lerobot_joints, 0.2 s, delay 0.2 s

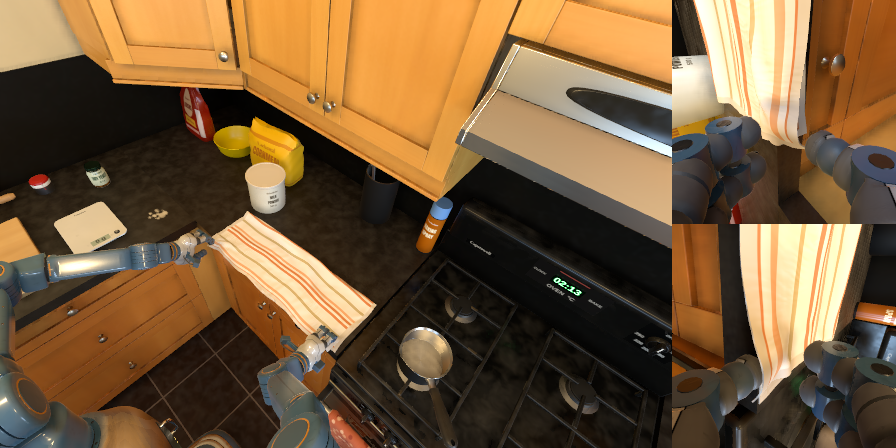R joints 10 63 18 111 17 -56 -44, 598 -68 941, 85 6 -53, 53 4 85, 25, tips 0 -25 116, 15 23 118, -15 23 118. L joints -94 -73 -111 102 -142 28 56, 550 468 945, 80 9 -59, -59 -6 -81, 28, tips 0 26 116, 15 -25 117, -15 -24 118. Torso joints 270. Camera 296 -293 1870, 53 41 -74, 67 -74 8
{"right_j1.pos": 10.3, "right_j2.pos": 63.4, "right_j3.pos": 18.4, "right_j4.pos": 111.2, "right_j5.pos": 16.9, "right_j6.pos": -55.7, "right_j7.pos": -44.2, "right_grip.pos": 22, "right_thumb_x.pos": 0.0, "right_thumb_y.pos": -24.7, "right_thumb_z.pos": 116.2, "right_index_x.pos": 14.8, "right_index_y.pos": 22.7, "right_index_z.pos": 117.5, "right_middle_x.pos": -14.9, "right_middle_y.pos": 22.7, "right_middle_z.pos": 117.7, "left_j1.pos": -94.2, "left_j2.pos": -73.0, "left_j3.pos": -110.7, "left_j4.pos": 102.2, "left_j5.pos": -142.5, "left_j6.pos": 27.9, "left_j7.pos": 56.1, "left_grip.pos": 25, "left_thumb_x.pos": 0.0, "left_thumb_y.pos": 26.4, "left_thumb_z.pos": 116.2, "left_index_x.pos": 15.3, "left_index_y.pos": -24.9, "left_index_z.pos": 117.3, "left_middle_x.pos": -15.2, "left_middle_y.pos": -24.2, "left_middle_z.pos": 117.8, "t1.pos": 269.7}

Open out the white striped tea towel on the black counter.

{"right_j1.pos": 9.8, "right_j2.pos": 61.9, "right_j3.pos": 18.6, "right_j4.pos": 110.9, "right_j5.pos": 18.3, "right_j6.pos": -54.1, "right_j7.pos": -44.8, "right_grip.pos": 22, "right_thumb_x.pos": 0.0, "right_thumb_y.pos": -24.7, "right_thumb_z.pos": 116.5, "right_index_x.pos": 15.2, "right_index_y.pos": 23.4, "right_index_z.pos": 117.1, "right_middle_x.pos": -15.0, "right_middle_y.pos": 22.7, "right_middle_z.pos": 117.8, "left_j1.pos": -94.3, "left_j2.pos": -73.1, "left_j3.pos": -110.7, "left_j4.pos": 102.1, "left_j5.pos": -142.4, "left_j6.pos": 27.9, "left_j7.pos": 56.1, "left_grip.pos": 25, "left_thumb_x.pos": 0.0, "left_thumb_y.pos": 26.2, "left_thumb_z.pos": 116.1, "left_index_x.pos": 15.0, "left_index_y.pos": -25.3, "left_index_z.pos": 116.7, "left_middle_x.pos": -15.3, "left_middle_y.pos": -24.0, "left_middle_z.pos": 117.9, "t1.pos": 269.7}
